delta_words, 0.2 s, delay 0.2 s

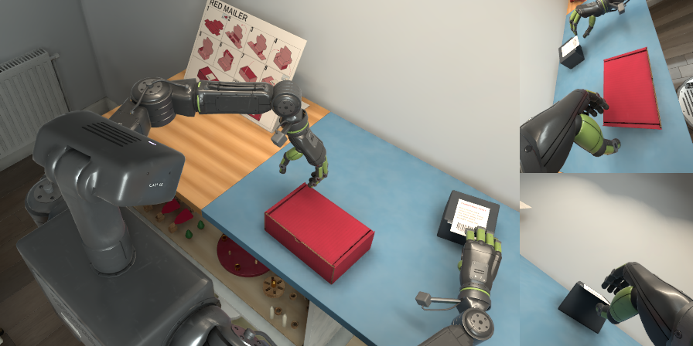R 487 946 693, 28 48 83, 15 -88 46, 29, tips 15 25 124, 21 69 125, 4 69 126, -12 70 121, -27 72 109. L 93 886 855, -29 95 8, -92 -30 27, 61, tips 15 -9 124, 21 -85 125, 4 -85 126, -13 -85 121, -27 -87 109. Base. Camera 1893, 0 72 70, 100 0 0

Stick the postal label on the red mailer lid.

R right 8 up 1 away 25 close 14t500507500i500492500m500490499r500493500l500491500 L right 0 close 1t500500500i500501500m500501499r500500500 B500500500
